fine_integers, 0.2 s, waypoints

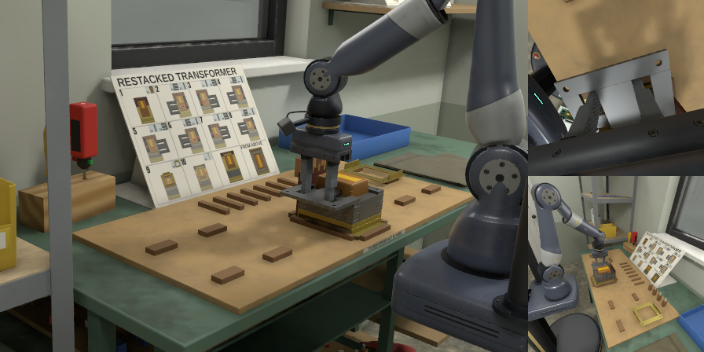R 369 107 975, -1 0 -100, 100 0 -1, 44. Base. Camera -356 1169 1375, 60 -75 -28, -77 -64 6
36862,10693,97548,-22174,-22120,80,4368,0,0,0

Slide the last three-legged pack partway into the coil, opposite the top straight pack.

36902,9669,97609,-22107,-22302,103,3388,1,-1,1
